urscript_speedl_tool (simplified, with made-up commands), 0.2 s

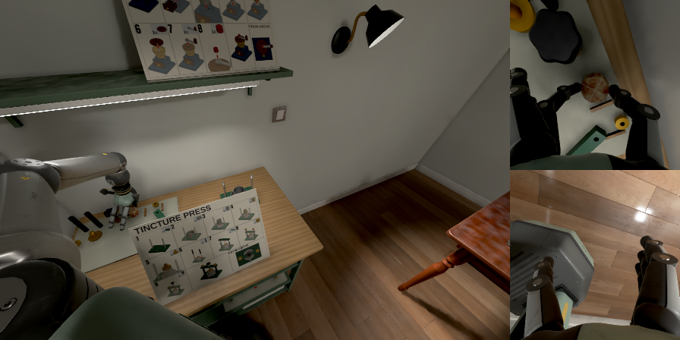R 336 1123 -194, 15 99 4, 69 -8 -72, 126, tips 0 -75 145, 23 74 147, 0 74 147, -23 74 147. L -600 684 498, -25 97 2, 9 0 100, 40, tips 0 30 145, 23 -97 134, 0 -28 146, -23 -97 134. Base. Head 20 41. Camera 1585, 0 65 76, 100 0 0

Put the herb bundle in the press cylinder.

right: speedl(in_tool([0.000, 0.000, 0.000, 0.00, 0.00, 0.00]), a=5)
right: rq_move(0)
right: set_thumb([0.000, 0.000, 0.000])
right: set_index([0.000, 0.000, 0.000])
right: set_middle([0.000, 0.000, 0.000])
right: set_ring([0.000, 0.000, 0.000])
left: speedl(in_tool([-0.014, 0.004, -0.061, -0.06, 0.04, 0.12]), a=5)
left: rq_move(205)
left: set_thumb([0.000, 0.000, 0.000])
left: set_index([0.000, 0.025, 0.017])
left: set_middle([0.000, 0.000, 0.000])
left: set_ring([0.000, 0.020, 0.016])
set_base([0.000, 0.000, 0.00])
set_head([0.00, 0.00])
